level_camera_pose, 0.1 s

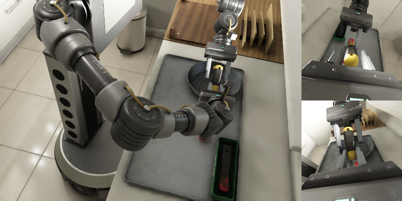R 281 784 745, 17 32 93, 98 0 -18, 27. L 286 769 781, -16 53 -83, -98 0 19, 55. Base. Camera 941, 5 76 65, 100 -6 0
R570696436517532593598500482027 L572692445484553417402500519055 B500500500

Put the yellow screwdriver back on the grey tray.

R570696436517532593598500482000 L572692445484553417402500519061
